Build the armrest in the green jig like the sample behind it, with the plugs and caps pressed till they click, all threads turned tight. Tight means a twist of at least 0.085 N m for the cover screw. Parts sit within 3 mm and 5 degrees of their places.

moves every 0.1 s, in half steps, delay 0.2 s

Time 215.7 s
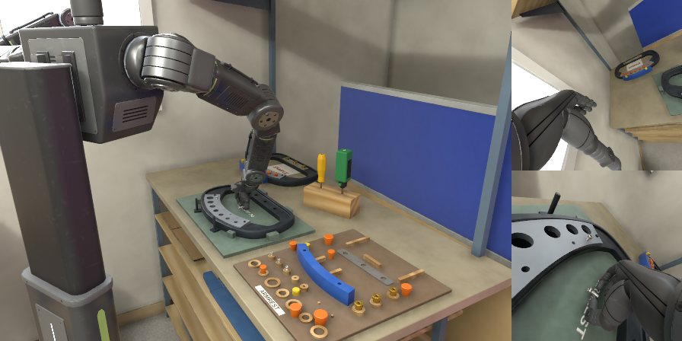C519 R487652575505600502454500589008t515525591i515555591m505536562r492534555l482533550e505549509 L371532606501600501446501416081t513510603i518411604m503410605r489410602l476412586e300520549

R498500498498494506500
R496500496496488510500
R496500496496488510500i499500501
hold
hold
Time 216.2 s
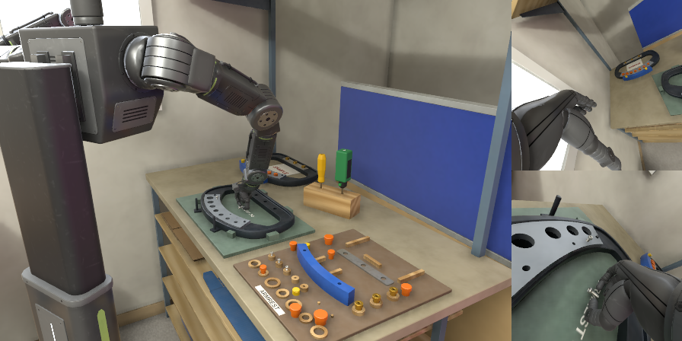C519 R487652575501600501450500587008t515525591i514555591m505536562r492534555l482532550e503549510 L371532606501600501446501416081t513510603i518411604m503410605r489410602l476412586e300520549

R498500496i500500501
hold
Ri500499501
hold
Ri500499500
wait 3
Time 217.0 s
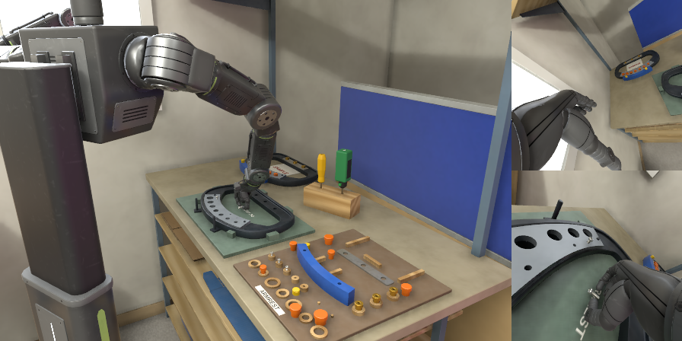C519 R486652575500600500449500586008t515525591i515554592m505536562r492534555l482532550e503549510 L371532606501600501446501416081t513510603i518411604m503410605r489410602l476412586e300520549

hold
Rt500504500i501495500
hold
Ri501495500
Rt500502500i500495500
Ri500495500
Rt500502500i500495500
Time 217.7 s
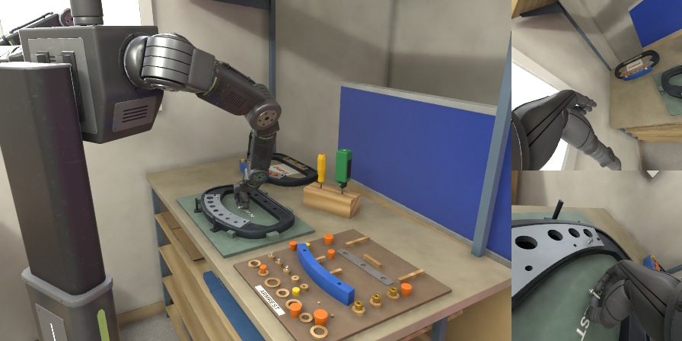C519 R486652575500600500449500586002t515529591i515549592m505536562r492534555l482532550e503549510 L371532606501600501446501416081t513510603i518411604m503410605r489410602l476412586e300520549

Rt500503500i501495500
Rt500504500i501496500
Rt500504500
Rt500500499i500499499
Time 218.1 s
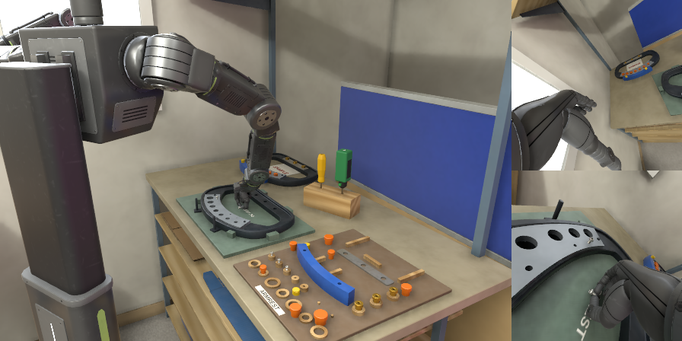C519 R486652575500600500449500586000t515531591i516545592m505536562r492534555l482532550e503549510 L371532606501600501446501416081t513510603i518411604m503410605r489410602l476412586e300520549

Rt500502498i500497498m500500499r500500499l501501499
Rt501503497i501496497m500500497r500500497l501500498
Rt501504498i501496498
R500500498m500500497l500500498
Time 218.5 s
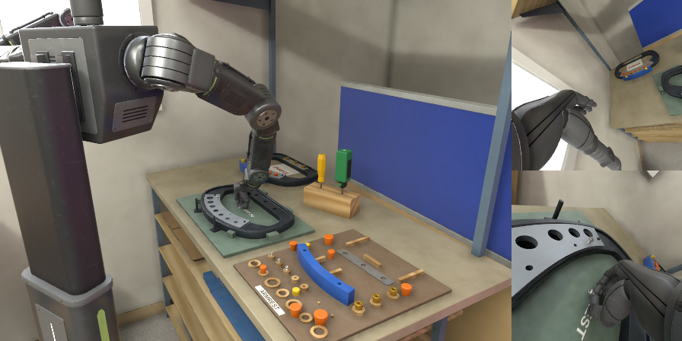C519 R486652574500600500449500586000t515532590i516544591m505536561r492534554l482533549e503549510 L371532606501600501446501416081t513510603i518411604m503410605r489410602l476412586e300520549

Rm500500497r500500498l500500498
Rr500500498
R500502496m500500497r500500498l500500498
hold
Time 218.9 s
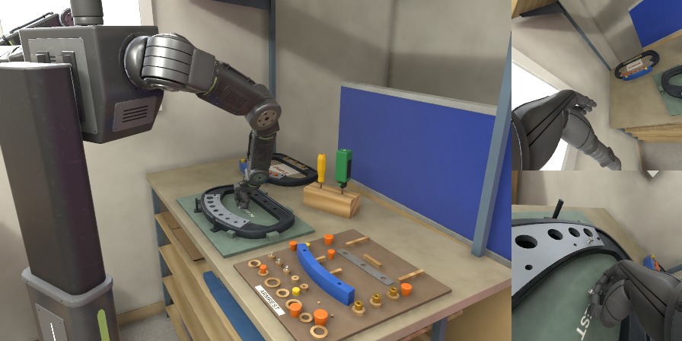C519 R486652575500600500449500586000t515532590i517543591m505537557r492534551l482533547e503549510 L371532606501600501446501416081t513510603i518411604m503410605r489410602l476412586e300520549

Rm500500498r500501498l500501498
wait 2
R500496496
R500494496500504500500m500501499r499501499l500501499
R502492492500518500500
R504492490500534500500
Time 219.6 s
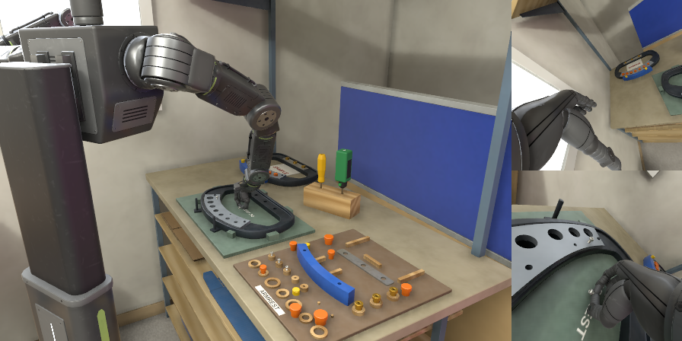C519 R486652574500600500449500586000t515532590i517544591m505537555r492535549l482534544e503549510 L371532606501600501446501416081t513510603i518411604m503410605r489410602l476412586e300520549

R507494486500546500500
R509496484500552500500
R509496482500554500500
R509498482500554500500
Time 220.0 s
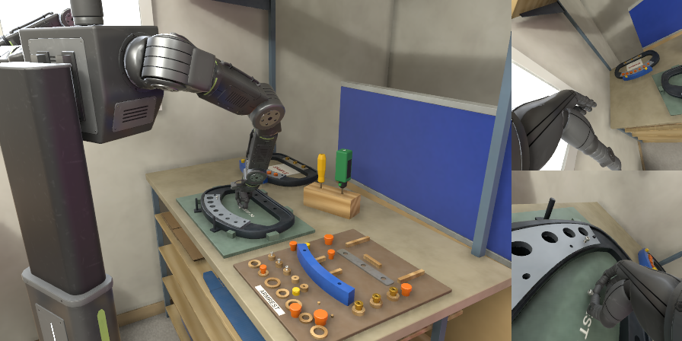C519 R487651573500600500468500595000t515532590i517544591m505538554r491535548l482535544e507549506 L371532606501600501446501416081t513510603i518411604m503410605r489410602l476412586e300520549

R509498482500554500500e518528459
R509498482500554500500e511528462
R509498482502554500500e505528468
R509498484502554500500e501528470
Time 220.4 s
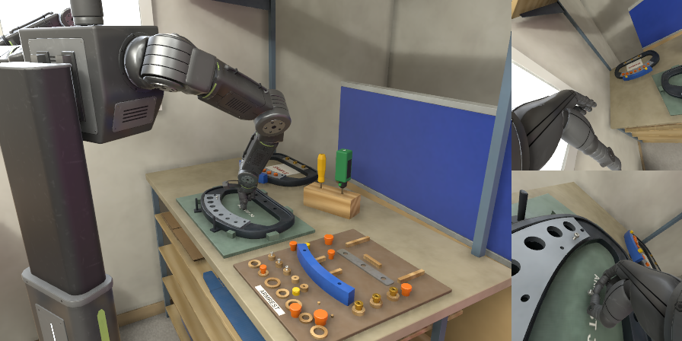C519 R488651571500600499492501600000t515532590i517544591m505538554r491535548l482535544e511553500 L371532606501600501446501416081t513510603i518411604m503410605r489410602l476412586e300520549

R507498484502554500500e497528476
R507500482500556500500
R507500482500556500500
R507500484500556500500
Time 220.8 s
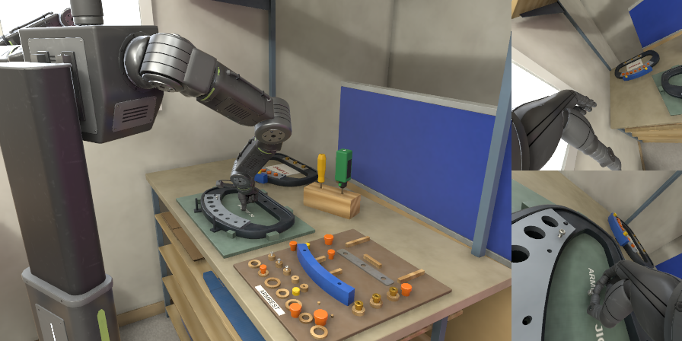C519 R489651569500600500521500598000t515532590i517544591m505538554r491535548l482535544e511557495 L371532606501600501446501416081t513510603i518411604m503410605r489410602l476412586e300520549

R507500484500554500500
R507498484500554500500
R507498482500554500500e484518501
R507500482500554500500e482518505
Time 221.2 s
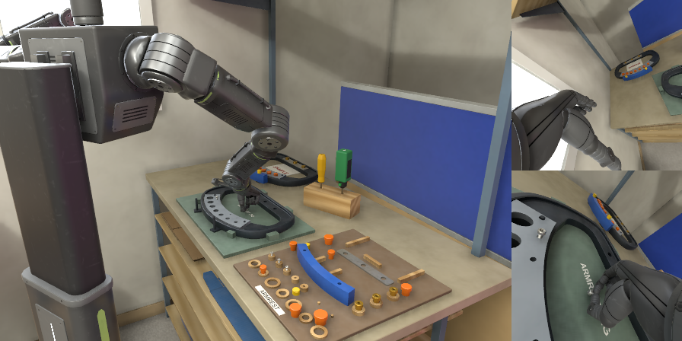C519 R490651567499600500549500587000t515532590i517544591m505538554r491535548l482535544e509561493 L371532606501600501446501416081t513510603i518411604m503410605r489410602l476412586e300520549

R507500482500554498500e480516507
R507500484500554498500
R507498484500554498500e475514513
R505498484500556500500t501503499i500495497e475510515
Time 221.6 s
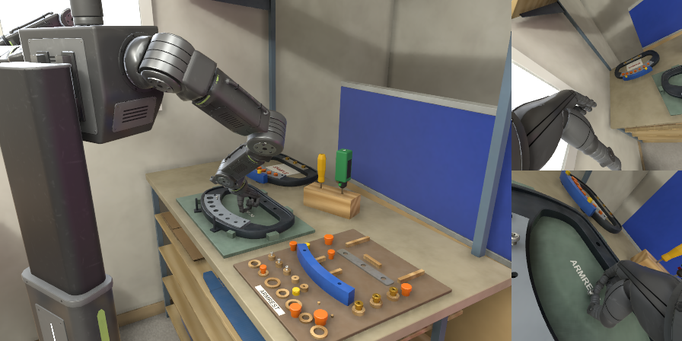C519 R491651564499600500572500570000t515532590i517544591m505538554r491535548l482535544e506564494 L371532606501600501446501416081t513510603i518411604m503410605r489410602l476412586e300520549

R507498484500556500500e475510517
R507500482500556500500e473512515
R507500482500554500500
R507500482500554500500
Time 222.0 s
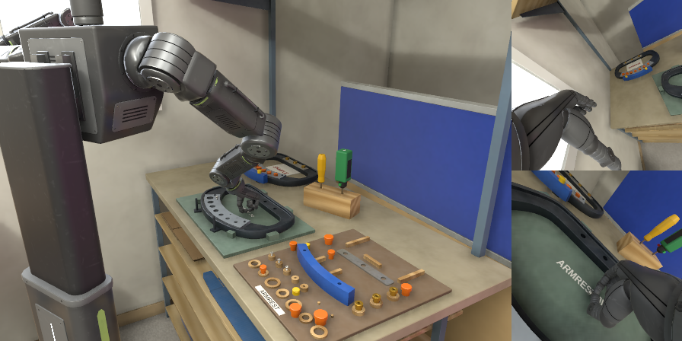C519 R492651562499600500589500546000t515532590i516543591m505538554r491535548l482535544e503566496 L371532606501600501446501416081t513510603i518411604m503410605r489410602l476412586e300520549

R505498484500554500500e475506521
R505500484498554500500e478486541
R505498484498554500500e482466557
R507498484498554498500e482456563
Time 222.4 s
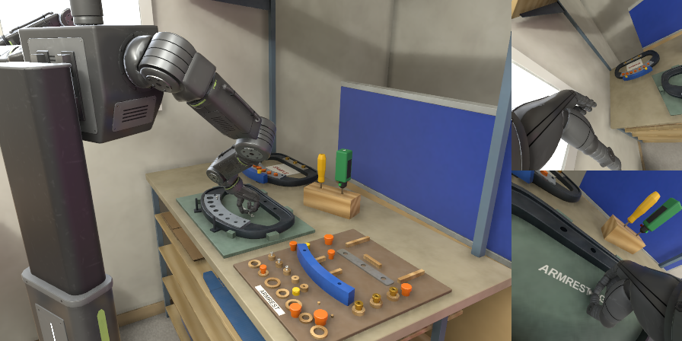C519 R493651560499600500598501518000t515532590i516543591m505538554r491535548l482535544e499567498 L371532606501600501446501416081t513510603i518411604m503410605r489410602l476412586e300520549

R509496484500556498500e478458559
R509498486500556498500e474464551
R509498486500556500500e472474543
R507502486500552500500e471484535
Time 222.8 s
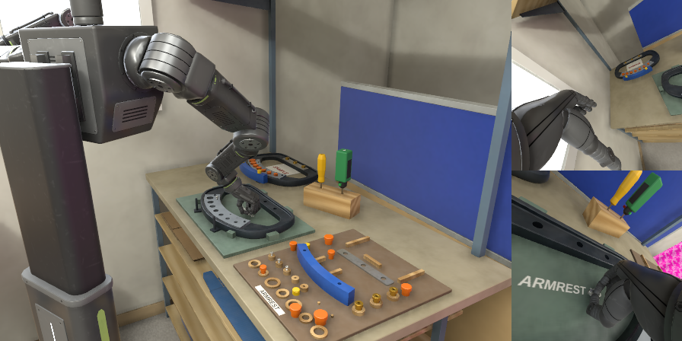C519 R494651558500600500599500489000t516532590i516543591m505538554r491535548l482535544e496561507 L371532606501600501446501416081t513510603i518411604m503410605r489410602l476412586e300520549

R504502488500538500500
R502504492
R502504494498510500500
hold
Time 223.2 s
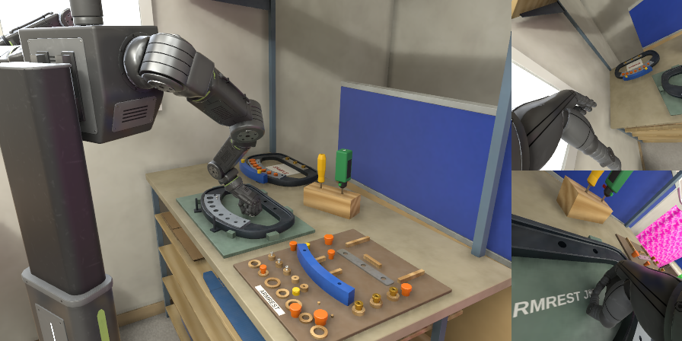C519 R495651557500600501593500464000t515531590i516543592m505538554r491535548l482535544e493559511 L371532606501600501446501416081t513510603i518411604m503410605r489410602l476412586e300520549

hold
hold
hold
Rt500502500i501496498
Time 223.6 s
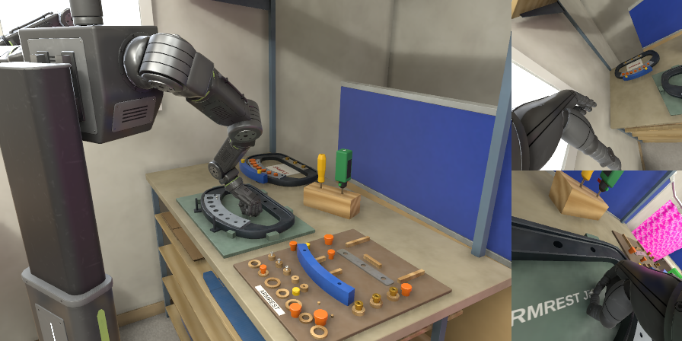C519 R495652556500600500592500462000t515532590i516543592m505538554r491535548l482535544e492559512 L371532606501600501446501416081t513510603i518411604m503410605r489410602l476412586e300520549

Rt500501500i500499499
R502502496t500499500i500501500
Rt500498500
Rt500497500i500502500
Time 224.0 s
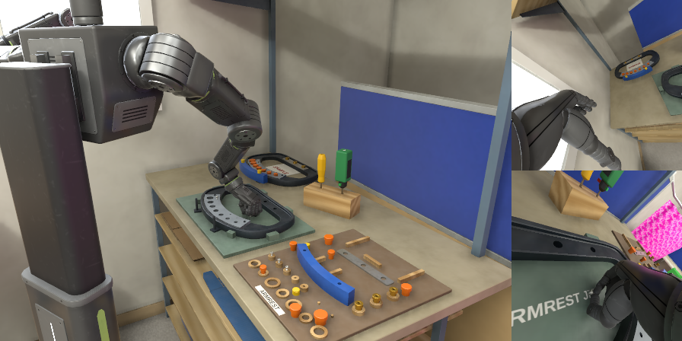C519 R495652556500600500592500462000t515531590i516544592m505538554r491535548l482535544e492559512 L371532606501600501446501416081t513510603i518411604m503410605r489410602l476412586e300520549

Rt500497500i499503500
Rt500493502i499509501m500500501r500500501l500500501
Rt500494501i498513501m500498503r500500503l500498502
Ri498513501m500498504l501498503
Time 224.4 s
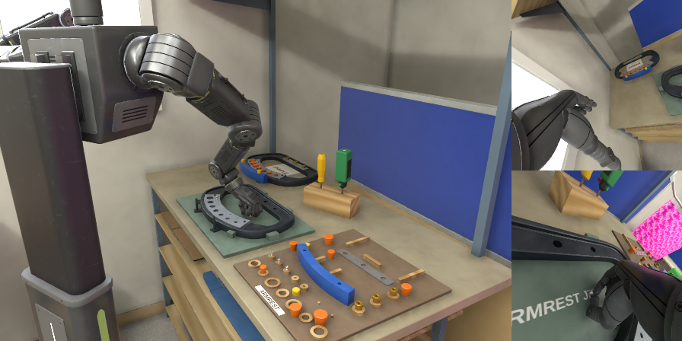C519 R495652556500600500592500462000t515528590i516545591m505538554r491535548l482535544e492559512 L371532606501600501446501416081t513510603i518411604m503410605r489410602l476412586e300520549

Rt499497500i498510500m500500505r500500503l500499502
Rt499498500m500500505r500500503l500500502
Rt499500500i500501500m500501505r500499504l500500504
Rt500504499i500495500m500500501r500499502l501500502
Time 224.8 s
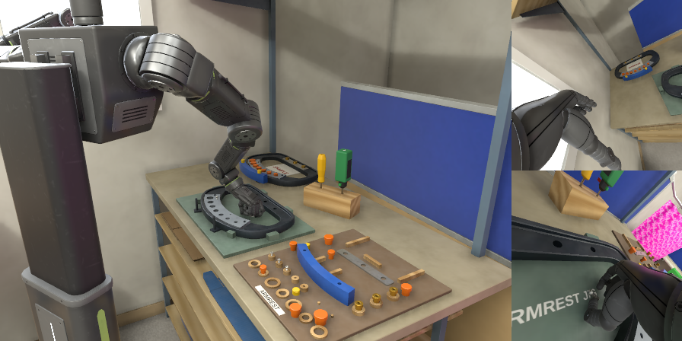C519 R495652556500600500592500462010t515524590i514557591m505536559r491535552l482533546e492559512 L371532606501600501446501416081t513510603i518411604m503410605r489410602l476412586e300520549

Ri501494500m500500498r500500498l501501499
Rr500500498
R500494498m500500497r500500498
R500488498t500501500i500498500m500500497r500500498l500500498
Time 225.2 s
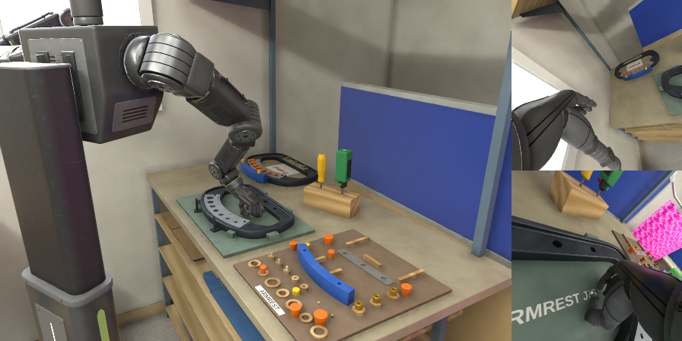C519 R495652556500600500592500462005t515527589i515553590m505536560r491535553l482534547e492559511 L371532606501600501446501416081t513510603i518411604m503410605r489410602l476412586e300520549

R500480498t500501500l500500498e512478508
R500476498t500497501i499502501m500500504r500500502l500498503e512472512
R500480498r500500502l501498503
Rt500497501
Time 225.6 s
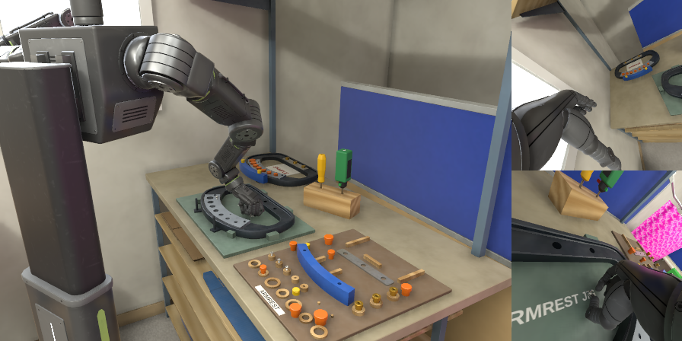C519 R495650556500600500592500462003t515528589i515551590m505536557r491534551l482534545e494557512 L371532606501600500446501416081t513510603i518411604m503410605r489410602l476412586e300520549

Rr500500502l500500501
hold
hold
R500498496500482500500r500500501l500501501
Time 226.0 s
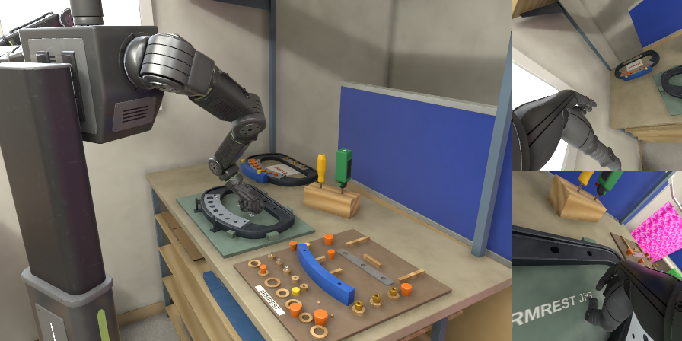C519 R495648556500600500592500462007t514525590i515554591m505536562r491534554l482532549e495555513 L371532606501600501446501416081t513510603i518411604m503410605r489410602l476412586e300520549

R500498496502464500500
R500498496502438500500
R500500496500418500500
R500500498500402500500
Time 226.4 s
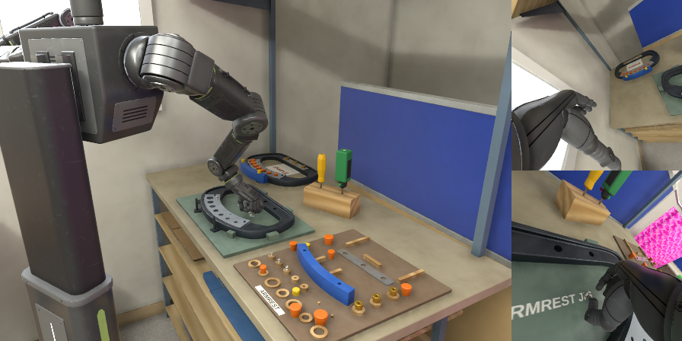C519 R495648556500600500597500476008t514525590i515554592m505536562r491534555l482533550e497554512 L371532606501600500446501416081t513510603i518411604m503410605r489410602l476412586e300520549

R500500496500392502500e557478464
R500498496500386502500e564496444
R498500496500384502500e569508423
R500498496502384500500e567512414
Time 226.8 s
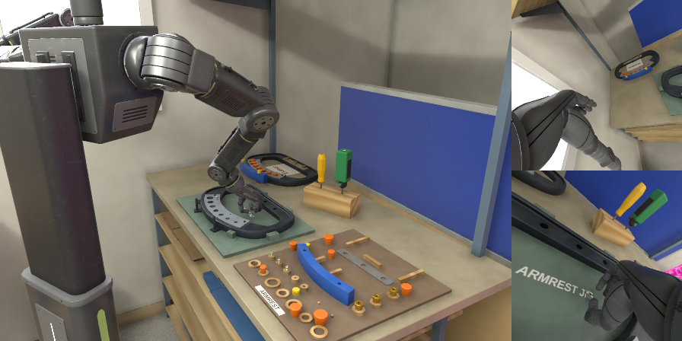C519 R495648556500600499593501537008t514525590i515554592m505536562r491534555l482533550e505550508 L371532606501600500446501416081t513510603i518411604m503410605r489410602l476412586e300520549

R500498496502384500500e561506418
R502496498502384500500
R500498498502384500500e542474460
R502498498502384500500
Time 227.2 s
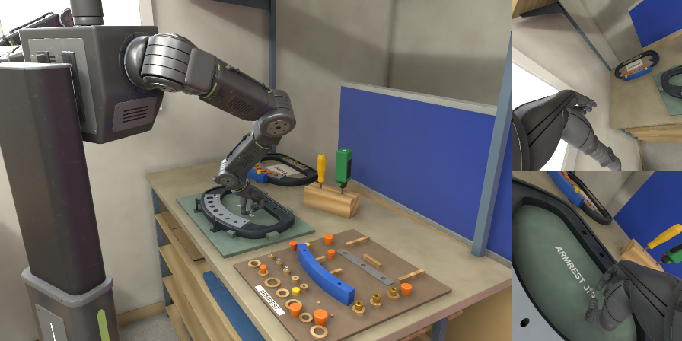C519 R495648556500600499561501579008t514525590i515554592m505536562r491534555l482533550e515551496 L371532606501600501446501416081t513510603i518411604m503410605r489410602l476412586e300520549

R502498496502384500500
R502498496502384502500
R502498496502384502500
R504500496500384502500
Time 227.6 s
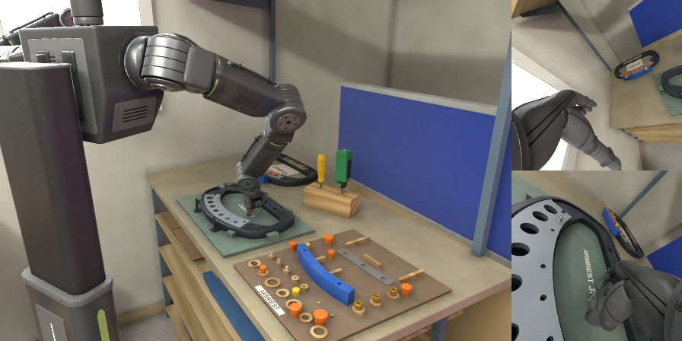C519 R494648556500600500504500600008t514525590i515554592m505536562r491534555l482533550e519547493 L371532606501600501446501416081t513510603i518411604m503410605r489410602l476412586e300520549

R504498496500384500500
R504498496500390500500
R504498496500400500500e477522517
R502498496500418500500
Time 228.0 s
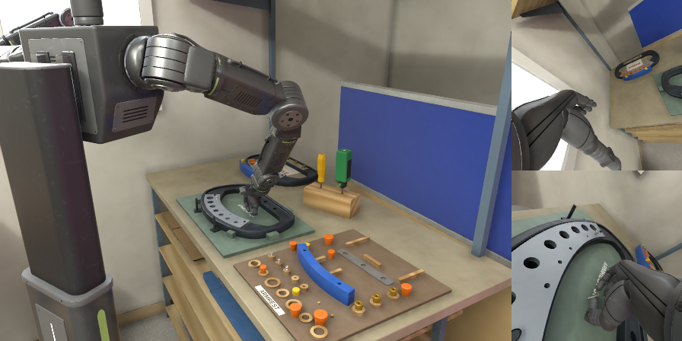C519 R495648556500600500440500580008t514525590i515554592m505536562r491534555l482533550e519546494 L371532606501600501446501416081t513510603i518411604m503410605r489410602l476412586e300520549

R502500496500436500500
R506498504500460500500
R510498510
R510498512
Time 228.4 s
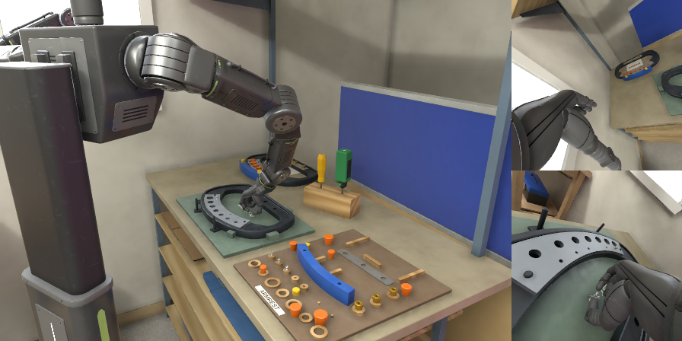C519 R495648557500600500417500556008t514525590i515554592m505536562r491534555l482533550e515549496 L371532606501600501446501416081t513510603i518411604m503410605r489410602l476412586e300520549

hold
hold
R500498498500500500500
hold
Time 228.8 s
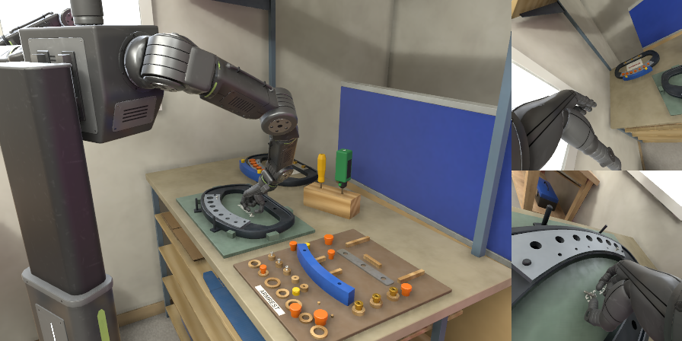C519 R496648558500600500416500554008t514525590i515554592m505536562r491534555l482533550e514550498 L371532606501600501446501416081t513510603i518411604m503410605r489410602l476412586e300520549

hold
R498502498500486500500
R494504498500472500500
R492506500500464500500
R490508500500464500500
R492514498500474500500
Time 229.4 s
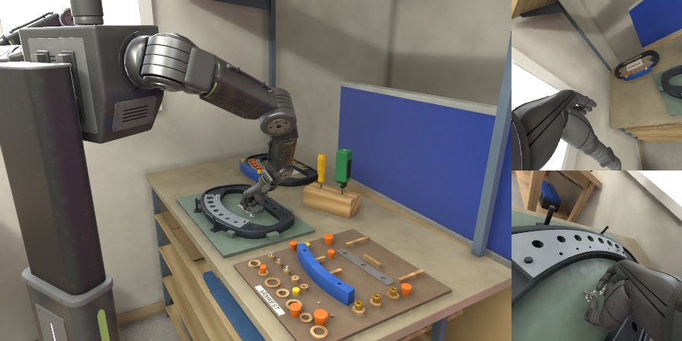C519 R496649558500600500411500545008t514525590i515554592m505536562r491534555l482533550e511552500 L371532606501600501446501416081t513510603i518411604m503410605r489410602l476412586e300519549

R496518498
R498516496
hold
hold
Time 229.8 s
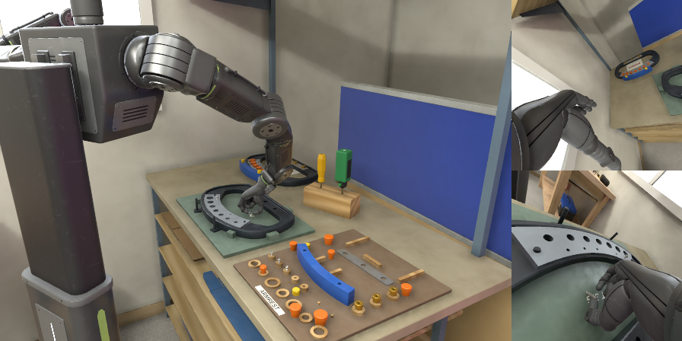C519 R495651558500600500406500534008t514525590i515554592m505536562r491534555l482533550e507555502 L371532606501600501446501416081t513510603i518411604m503410605r489410602l476412586e300519549

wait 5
Ri500500501
hold
hold
R500502496t500505500i500495500
hold
R500500496t500504500i501495500
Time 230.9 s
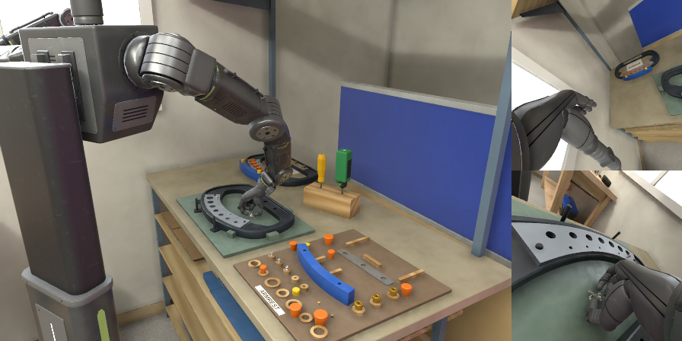C519 R494652558500600500406500534007t514525590i515554592m505536562r491534555l482533550e506556502 L371532606501600501446501416081t513510603i518411604m503410605r489410602l476412586e300519549

Ri501495500
Rt500501500i501495500
Rt500502500i500495500
Rt500503500i500495500
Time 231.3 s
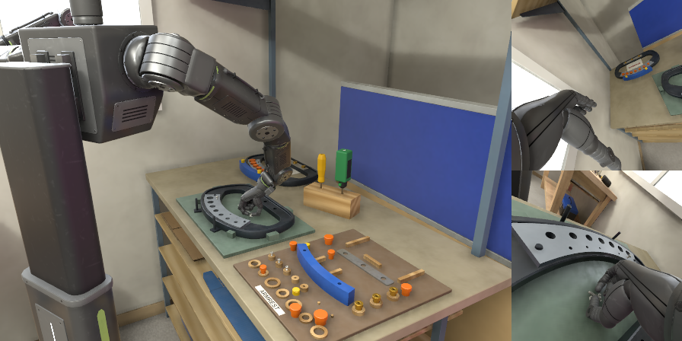C519 R494652558500600500406500534000t515530590i516548591m505536562r491534555l482533550e506556502 L371532606501600501446501416081t513510603i518411604m503410605r489410602l476412586e300519549

Rt500503500i500496500
Rt500504500
Rt500500499i500499499
Rt501502498i501497498m500500499r500500499l501500499
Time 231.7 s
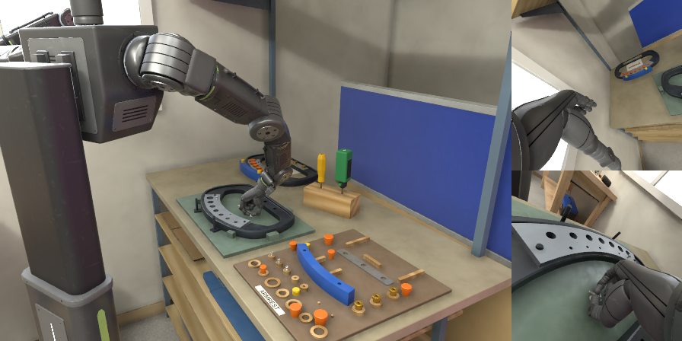C519 R494652558500600500406500534000t514532591i516545592m506536562r491534555l482533550e506556502 L371532606501600501446501416081t513510603i518411604m503410605r489410602l476412586e300519549

R502502498t501503498i501496498m500500497r500500497l501500498
R500500498
Rm500500497l501500498
Rm500500497r500500498l500500498
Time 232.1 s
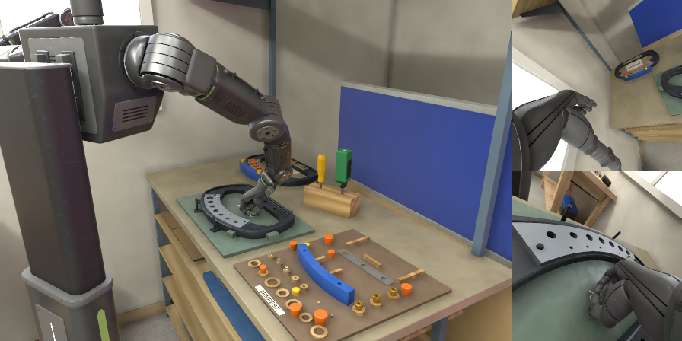C519 R494652558500600500406500534000t515532590i516544591m506536560r491534554l482533549e506556502 L371532606501600501446501416081t513510603i518411604m503410605r489410602l476412586e300519549

Rr500500498
Rm500500497r500500498l500500498
Rr500500498
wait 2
R500490498m500501499r500501499l500501499
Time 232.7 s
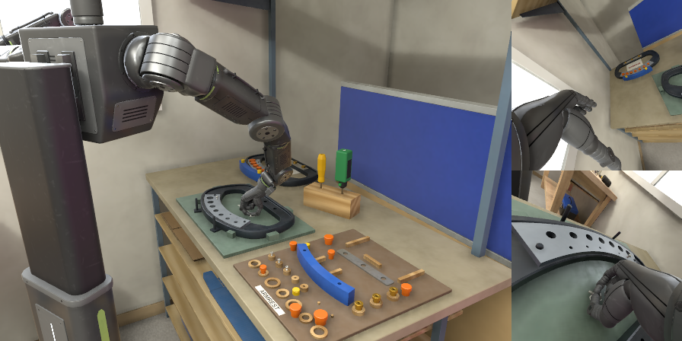C519 R494652558500600500406500534000t515532590i516544591m506536555r492534550l482533545e506556502 L371532606501600501446501416081t513510603i518411604m503410605r489410602l476412586e300519549

R498480500
R490468504504510498500
R480458511506522496500
R467454515510534494500
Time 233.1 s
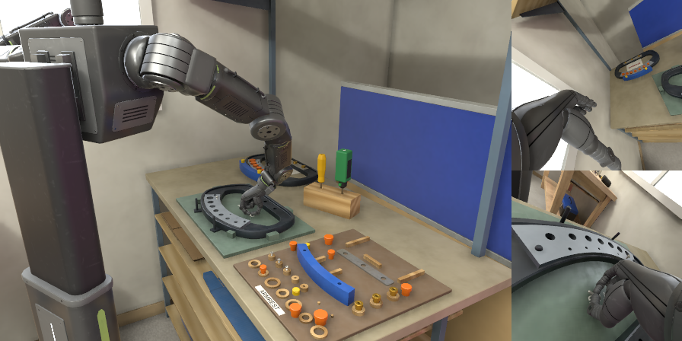C519 R494650559500600500406500535000t515532590i516544591m506537554r492535549l482534544e508553502 L371532606501600500446501416081t513510603i518411604m503410605r489410602l476412586e300519549

R459450520514540495500
R455456522516542491500
R451464524520540489500
R447476524523536483500
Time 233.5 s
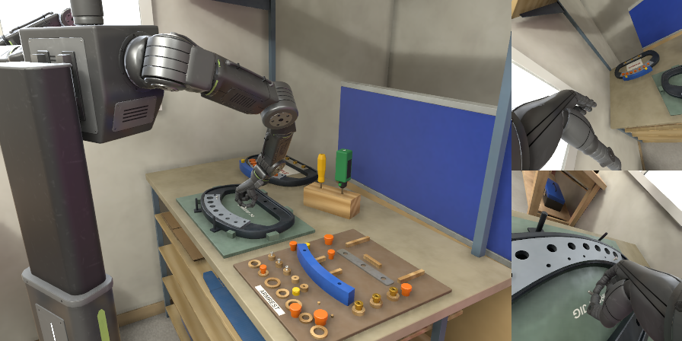C519 R488642563506600507416501554000t515532590i516544591m506537554r492535549l482534544e515544500 L371532606501600501446501416081t513510603i518411604m503410605r489410602l476412586e300520549

R445484524525534479500
R445492524527532475500
R447494526529530473500e452478562
R447498526529530471500e446498556
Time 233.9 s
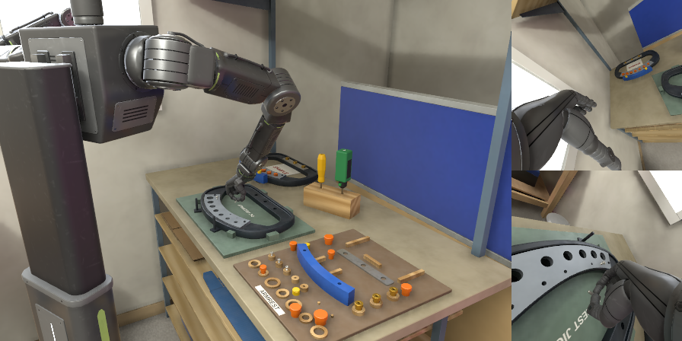C519 R481640567517597516426502567000t515532590i516544591m506537554r492535549l482534544e513537506 L371532606501600501446501416081t513510603i518411604m503410605r489410602l476412586e300519549

R449498526527530471500e448518542
R451500522525528471500e451534530
R455500520523526475500e457542518
R469500513517518481500e470534511
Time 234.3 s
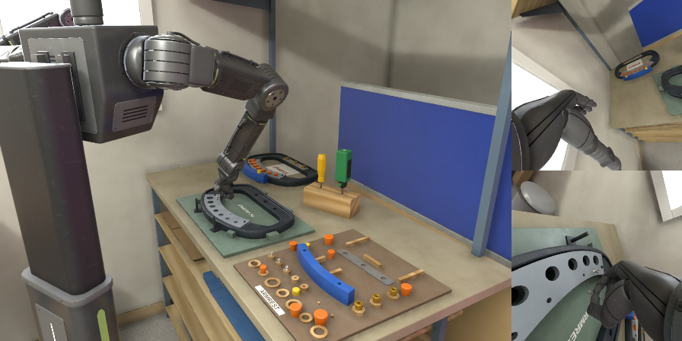C519 R473640572534591526438501578000t515532590i516544591m506537554r492535549l482534544e506538513 L371532606501600501446501416081t513510603i518411604m503410605r489410602l476412586e300519549

Re482522505
hold
hold
hold
